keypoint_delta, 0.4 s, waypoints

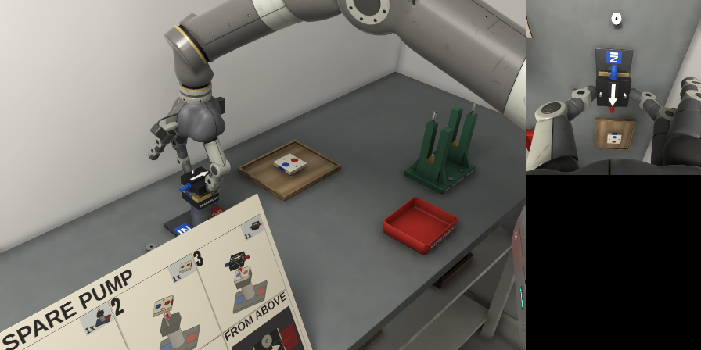R -110 669 956, 0 100 0, -69 0 72, 53, tips 0 -40 176, 30 115 165, 0 36 178, -30 114 165. Base. Camera 803, 2 57 82, 100 -3 0

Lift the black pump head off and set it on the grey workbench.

R500460500489499511510499490t500508498i500489507m500487497r500487508 B500500500
